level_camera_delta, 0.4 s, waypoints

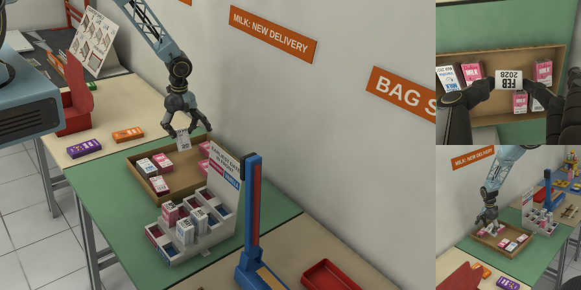R -73 796 1233, 7 100 5, 88 -8 47, 42, tips 0 -34 176, 30 109 169, 0 32 178, -30 103 172. Camera 925, 5 57 82, 100 -8 0

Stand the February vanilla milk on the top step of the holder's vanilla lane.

R505474488503469493485t500505499i500499500m500492498r500498501
